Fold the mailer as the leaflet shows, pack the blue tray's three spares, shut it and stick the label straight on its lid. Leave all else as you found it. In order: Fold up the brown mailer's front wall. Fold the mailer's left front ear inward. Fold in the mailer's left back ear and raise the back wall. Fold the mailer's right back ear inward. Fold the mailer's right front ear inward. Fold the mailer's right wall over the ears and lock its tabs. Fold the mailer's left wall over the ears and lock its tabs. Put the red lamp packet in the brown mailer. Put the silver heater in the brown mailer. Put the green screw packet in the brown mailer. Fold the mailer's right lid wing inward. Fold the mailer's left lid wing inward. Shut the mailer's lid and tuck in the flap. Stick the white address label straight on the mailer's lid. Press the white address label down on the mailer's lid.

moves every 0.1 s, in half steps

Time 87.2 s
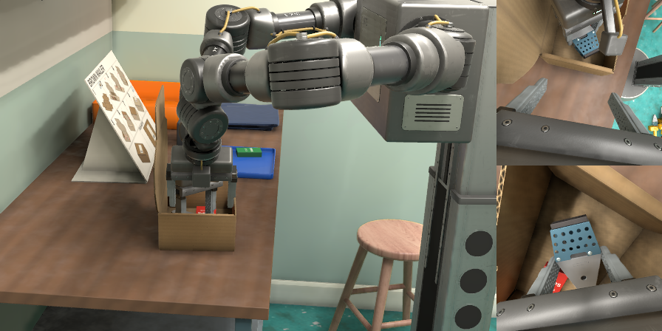C519 R479663617500600500426500433066e491566670 L484636581498590543600500504100e524555506

R500518500500500500508
R502510499
hold
hold
hold
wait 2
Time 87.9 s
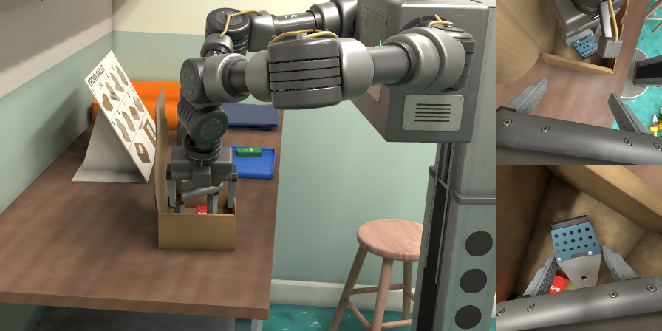C519 R479665616500600500426500433074e492568669 L484636581498590543600500504100e524555506

R500500500
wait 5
R500502500
hold
hold
hold
R501484502e498480501
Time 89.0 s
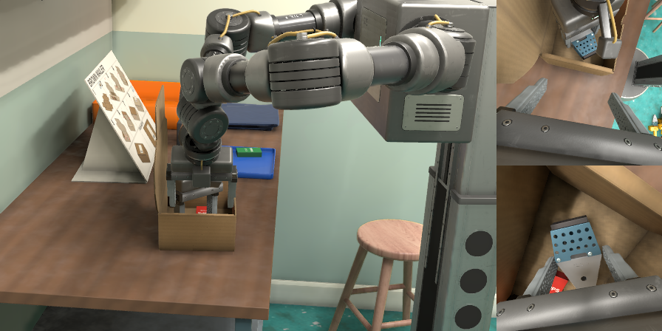C519 R479665616500600500426500433074e492568669 L484636581498590543600500504100e524555506

R501464502
R498432501
R501410502
R504400514500502500500
R507410533500506500507e490426543
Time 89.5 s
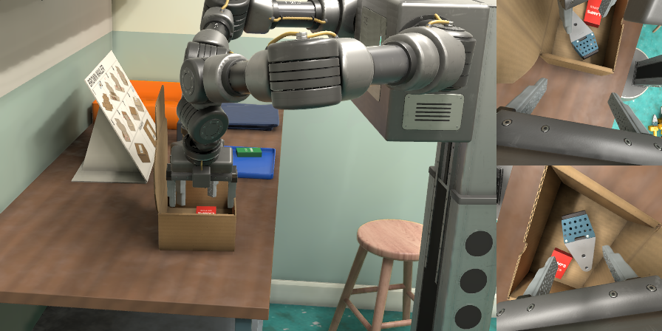C519 R479646618500600500425500433074e490555673 L484636581498590543600500504100e523555506

R513442566502508499500
R516474595502512499500
R521496613500514500500
R521500613499514498500
R521500613501514497500e491494609
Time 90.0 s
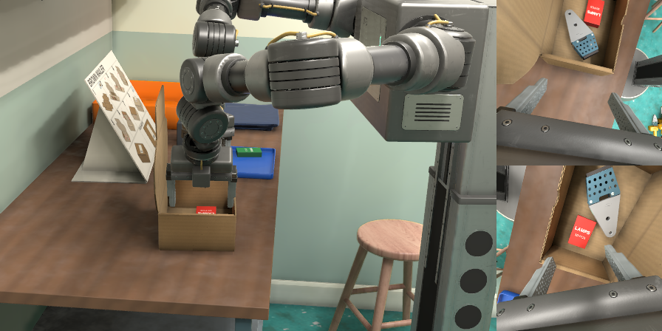C519 R484640643500600500419500442081e486548696 L484636581498590543600500504100e524555506

R522498610502514499500e498492608
R522498610500514500500e506480603
R522500610500514500500e513470599
R520500611502514499500e518476598
R522498610502514499500e522490603
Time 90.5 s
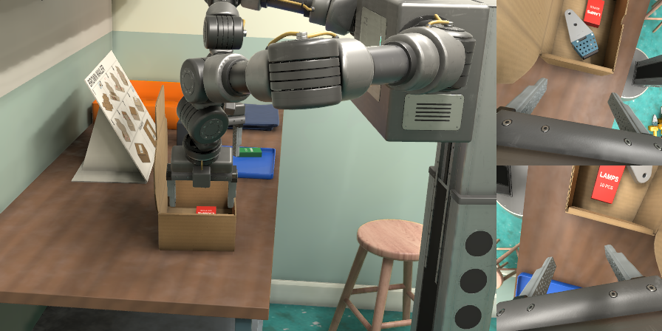C519 R489640671500600500412500452081e488543722 L484636581498590543600500504100e524555506

R522498610502514499500e528498609
R522502610500514500500e536500606
R523506612502514499500
R522510610502514499500
R521514608500514500500
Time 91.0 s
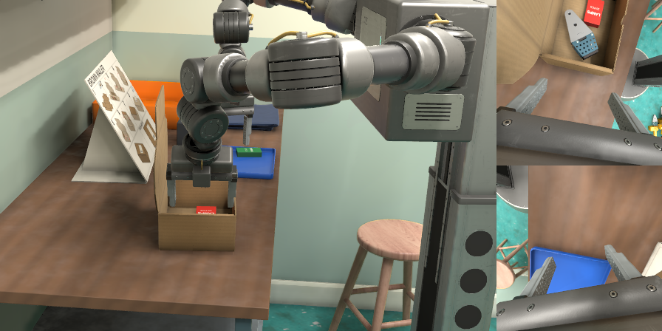C519 R495641698500600500407500464081e497544749 L484636581498590543600500504100e524555506

R524516609500514500500
R525514611500514500500
R524514609502514499500
R522514610500514500500
R524516609500514500500
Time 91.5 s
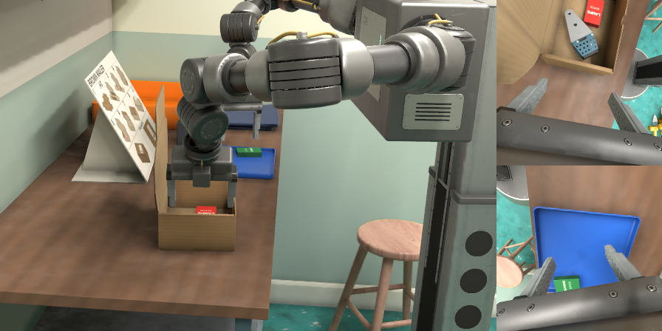C519 R501645726500600500403500475081e517550775 L484636581498590543600500504100e524555506

R524514609500514500500
R524514609502514499500
R523514607502514499500
R521514601502514499500
R516510576501510502500
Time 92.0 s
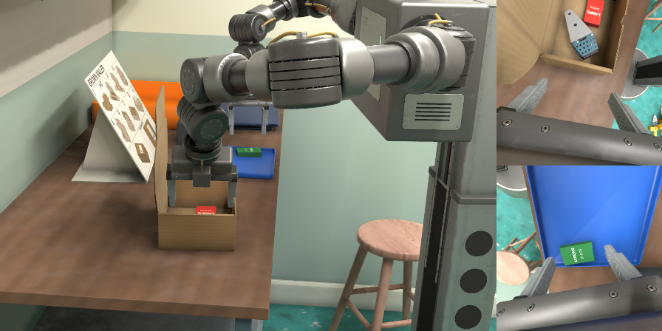C519 R507649752500600500401500487081e543556792 L484636581498590543600500504100e524555506

R511506551501506502500
R505504525
R500502507502502499500
R500500500
hold
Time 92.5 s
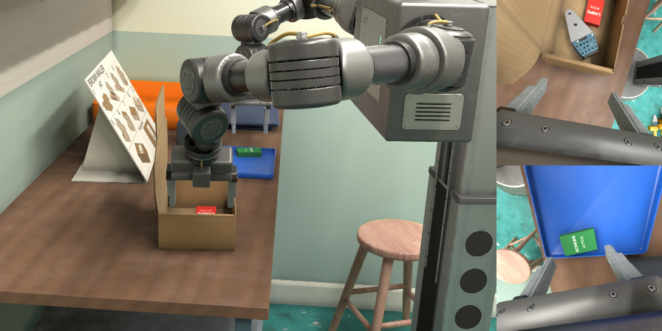C519 R508650757500600500401500489081e549558794 L484636581498590543600500504100e524555506

hold
R499512498
R499526498
R498540497
R498548497498498501500
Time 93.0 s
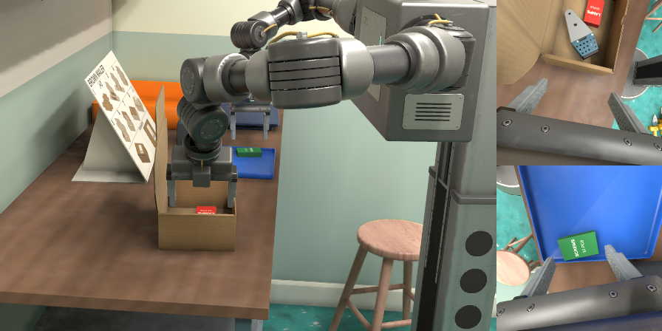C519 R507655757500600500401500489081e547559793 L484636581498590543600500504100e523555506

R499548498
R500542500
R502532499
R502526499
R501514502
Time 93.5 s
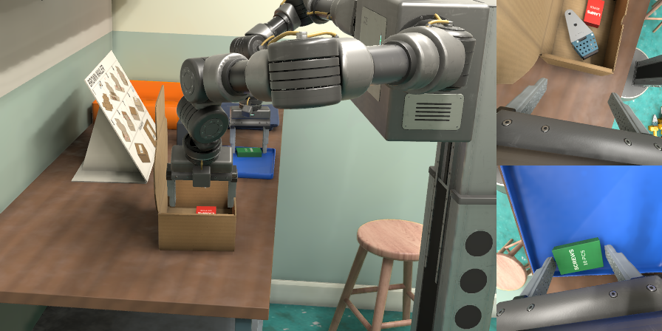C519 R507665757500600500401500489081e544562792 L484636581498590543600500504100e523555506

hold
R500500500
R502500499500502500497
hold
R500500500500500500497
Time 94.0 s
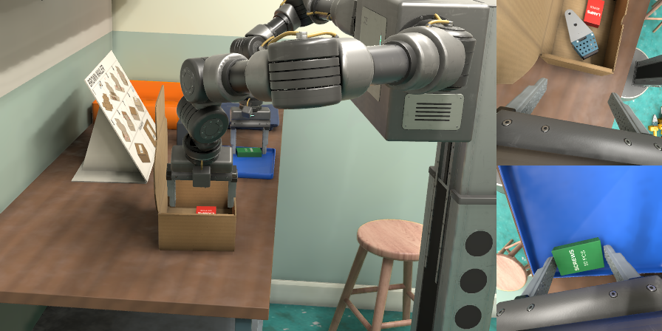C519 R508665757500600500401500489075e544562792 L484636581498590543600500504100e523555506

hold
R500500500500500500497
hold
R500500500500500500497
hold
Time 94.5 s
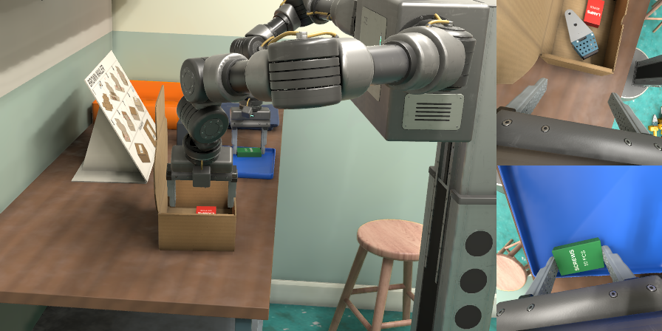C519 R507665757500600500401500489070e544562792 L484636581498590543600500504100e523555506

hold
hold
R500482500
R499464498
R496448486
R492442466
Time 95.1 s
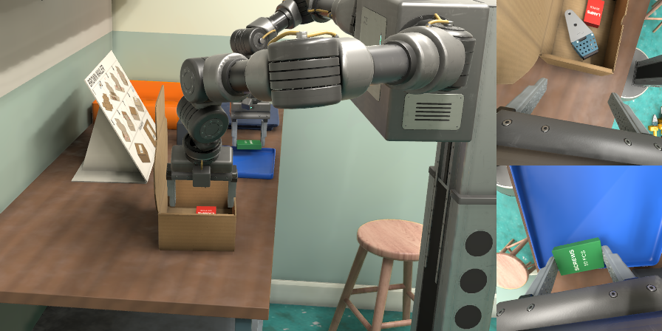C519 R507657755500600500401500489070e546560793 L484636581498590543600500504100e523555506

R484450433
R476462407500502500500
R473472393e398474443
R473474389
R474472390500502500500
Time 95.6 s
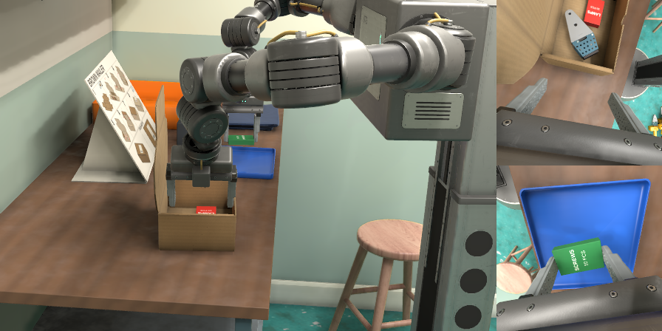C519 R501648731499600500400499490070e526555783 L484636581498590543600500504100e523555506

R474472390
R474472390500502500500
R473474389
R473476389499502498500e422476402
R474480390e431476397
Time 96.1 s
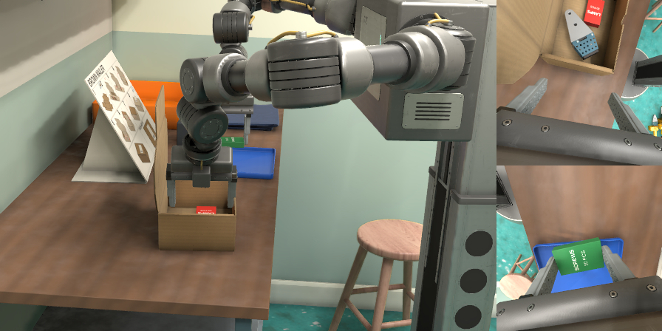C519 R494642703500600500400500492070e504550760 L484636581498590543600500504100e523555506

R477484388500502500500e437482395 L502498499
R481490386e443492390
R482498385498502501500e451498392
R482502385
R484504389500502500500e467492387
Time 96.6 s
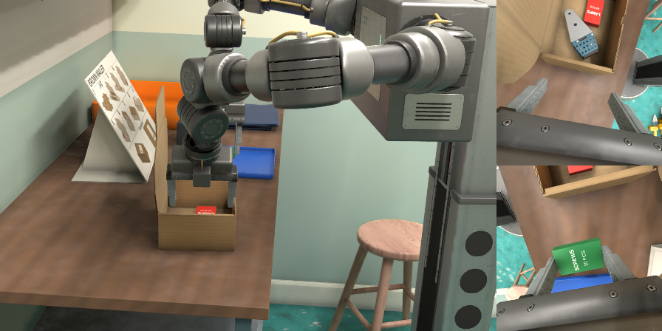C519 R489641674500600500400500494070e490547733 L484636581498590543600500504100e524555506

R484504389500502500500e476480382
R485502386e483486383
R483502387498502501500e490502390 L500500500
R486504388e494512395
R486504395500502500500e501510398
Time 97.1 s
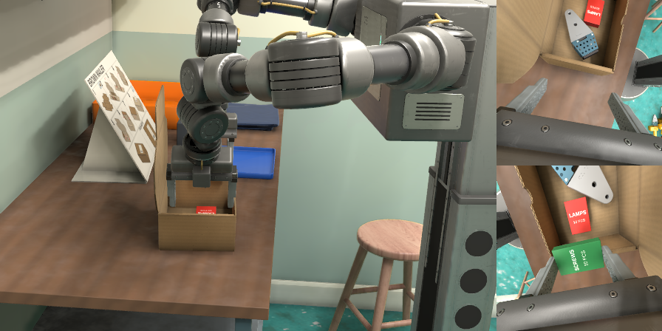C519 R485642646500600500400500495070e485546703 L484636581498590543600500504100e523555506

R489502421500502500500e505504421
R491502445e505504449
R497500474
R500500493
hold
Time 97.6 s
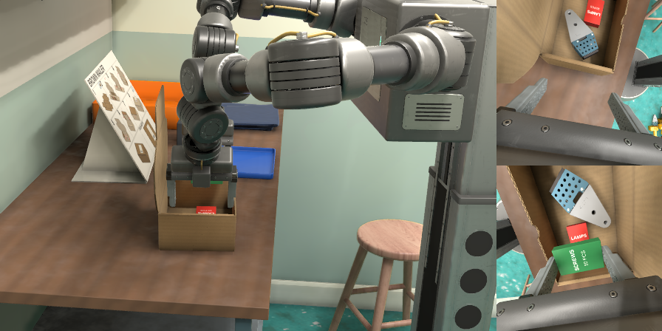C519 R483642636500600500400500496070e486547691 L484636581498590543600500504100e524555506

hold
hold
R500516500 L502500499
R500534500
R501560502500502500500
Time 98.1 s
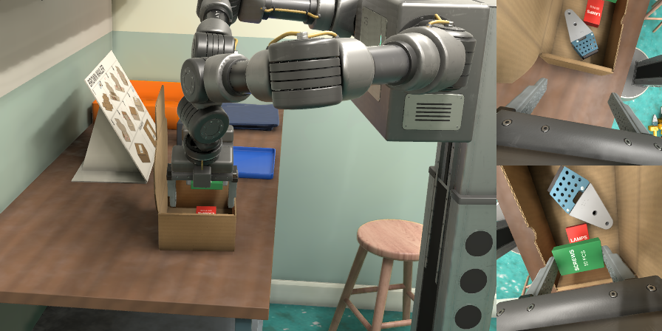C519 R483647636500600500400500496070e486550691 L484636581498590543600500504100e524555506

R499570503
R501564502
R500544500
R500530500
R500524500498500501509
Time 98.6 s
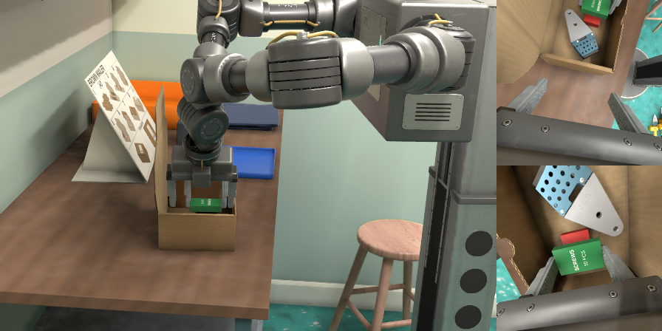C519 R483660636500600500400500497070e486560689 L484636581498590543600500504100e524555506

R500514500
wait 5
R501500502
hold
hold
hold
R502484499
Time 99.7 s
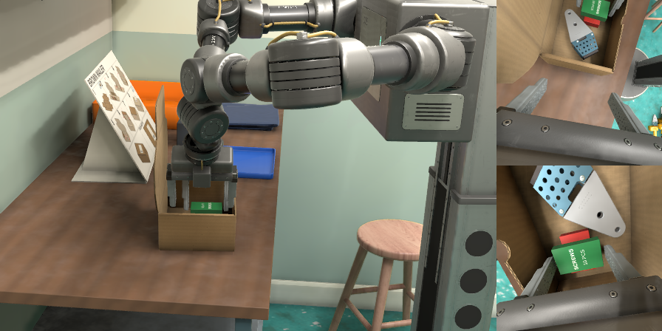C519 R483661636500600499400500497079e486561690 L484636581498590543600500504100e524555506

R500462500
R500430500e502446503
R499410505e501426518
R497412532492504498500
R494430561480508498497
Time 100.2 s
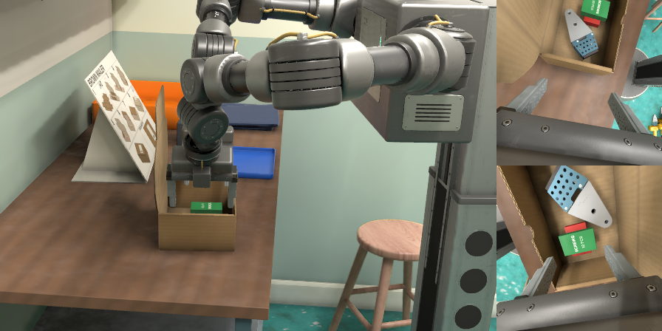C519 R483644638500600498400500498079e486549695 L484636581498590543600500504100e524555506

R489454589471510498500
R486472600467510498500 L499498505
R486484591464504498500
R483488579462500499497
R482490566461494500500e557532650
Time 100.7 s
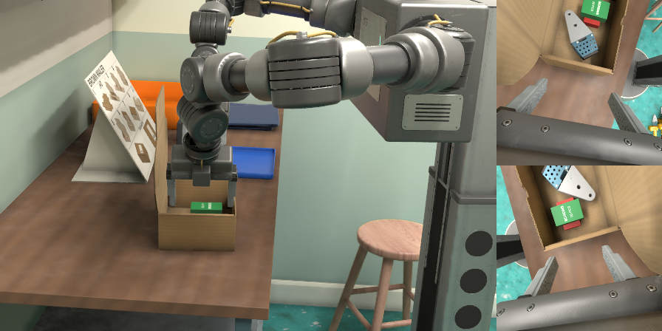C519 R480636660500595470400501503073e491551738 L484635582498590543600500504100e524555506

R479490560461494500497
R473490557461492500500
R460490551462494501497
R433492532466496501500
R407492510471498498497
